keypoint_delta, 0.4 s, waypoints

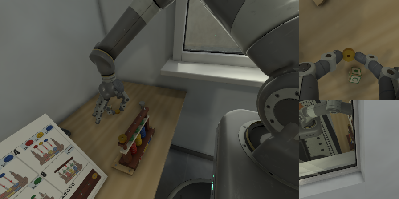R -190 439 527, 0 100 0, -86 0 -51, 23, tips 0 -25 176, 30 105 171, 0 21 178, -30 106 171. Base. Camera 511, -3 59 81, 100 5 0

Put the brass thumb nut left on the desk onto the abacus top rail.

R514407489481500500521500499t500508497i500491505m500487496r500502499 B500500500
